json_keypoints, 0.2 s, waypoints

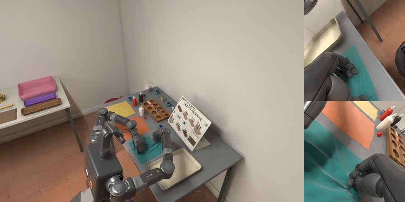R 544 141 28, 0 1 -100, 1 100 1, 0, tips 14 64 117, 23 47 121, 3 51 123, -12 51 122, -28 53 109. L 365 149 15, 1 -3 -100, -1 100 -3, 47, tips 16 -16 124, 21 -77 126, 4 -78 125, -12 -78 122, -28 -80 109. Base. Camera -30 -863 1281, 39 72 -58, 87 -49 -2
{"right": {"points": [543.8, 139.8, 147.8, 543.8, 131.5, 27.7, 543.9, 151.5, 28.0], "thumb": [14.1, 63.9, 116.6], "index": [22.9, 47.3, 121.1], "middle": [3.0, 51.3, 123.0], "ring": [-12.4, 51.2, 121.9], "little": [-27.9, 53.1, 109.3]}, "left": {"points": [364.3, 152.5, 135.3, 364.7, 182.0, 14.3, 365.1, 115.3, 16.4], "thumb": [15.6, -15.6, 124.1], "index": [20.7, -76.9, 125.8], "middle": [4.0, -77.7, 125.3], "ring": [-12.5, -78.1, 121.7], "little": [-27.7, -79.7, 109.2]}, "base": [0.0, 0.0, 0.000]}

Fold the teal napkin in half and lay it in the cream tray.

{"right": {"points": [543.6, 140.5, 151.1, 543.7, 132.2, 31.0, 543.8, 152.2, 31.2], "thumb": [12.1, 39.3, 126.0], "index": [24.4, 57.6, 122.5], "middle": [2.0, 58.2, 125.0], "ring": [-12.4, 56.8, 121.8], "little": [-27.9, 58.2, 109.3]}, "left": {"points": [364.1, 153.4, 131.0, 364.4, 172.4, 10.1, 364.6, 124.3, 12.1], "thumb": [16.1, -33.1, 121.6], "index": [20.7, -67.4, 124.3], "middle": [4.0, -73.4, 124.8], "ring": [-12.5, -72.1, 121.7], "little": [-27.7, -74.6, 109.2]}}
